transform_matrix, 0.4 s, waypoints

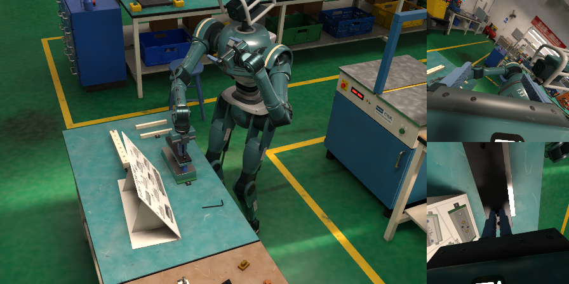R 524 90 126, 0 0 -100, -93 36 0, 9. L 375 162 608, -20 -97 -11, -90 14 41, 110. Base. Camera 1634 1284 1367, -60 -54 -59, -69 72 4
right matrix: -0.365 -0.931 0.003 0.524 -0.931 0.365 0.000 0.090 -0.001 -0.003 -1.000 0.126; gripper: 0.009
left matrix: 0.387 -0.900 -0.202 0.375 -0.181 0.140 -0.973 0.162 0.904 0.414 -0.108 0.608; gripper: 0.110
base: 0.000 0.000 0.000

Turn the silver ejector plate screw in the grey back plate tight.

right matrix: -0.097 -0.995 0.009 0.524 -0.995 0.097 0.005 0.091 -0.005 -0.008 -1.000 0.126; gripper: 0.024
left matrix: 0.387 -0.900 -0.202 0.375 -0.181 0.141 -0.973 0.162 0.904 0.413 -0.108 0.608
